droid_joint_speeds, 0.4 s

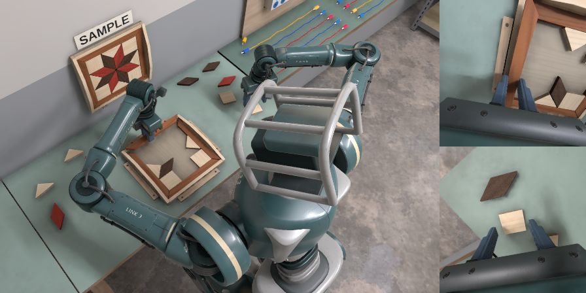R joints 114 69 -109 123 -81 88 -108, 369 -283 42, 0 0 -100, 32 95 0, 61. L joints 92 25 -84 89 -88 97 -26, 489 86 48, 0 0 -100, -100 0 0, 20. Torso joints 253. Base. Camera -122 422 1051, 36 -40 -84, -67 -74 6

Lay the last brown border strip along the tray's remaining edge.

[-0.08, 0.01, -0.03, 0.01, -0.08, -0.07, 0.00, 0.45, -0.05, 0.00, -0.02, 0.01, -0.04, -0.04, 0.00, 0.89, 0.000, 0.000, 0.000, 0.000]
